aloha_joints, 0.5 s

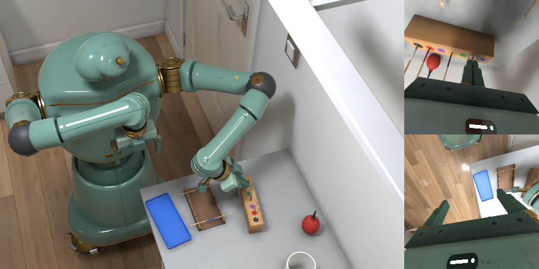R joints 141 5 -85 89 -96 121 -133, 410 43 287, 0 0 -100, 0 100 0, 110. L joints 134 49 -128 120 -149 127 -78, 491 367 84, 10 64 -76, -99 15 0, 1. Torso joints 184. Camera 1357 -126 1649, -56 22 -80, 33 94 3
[2.334, 0.848, -2.225, 2.093, -2.604, 2.222, -1.356, 0.01, 2.456, 0.087, -1.483, 1.552, -1.684, 2.106, -2.328, 1.00, 0.184]

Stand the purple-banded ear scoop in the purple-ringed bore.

[2.483, 0.819, -2.220, 2.082, -2.521, 2.296, -1.461, 0.00, 2.456, 0.088, -1.483, 1.552, -1.684, 2.105, -2.328, 1.00, 0.184]
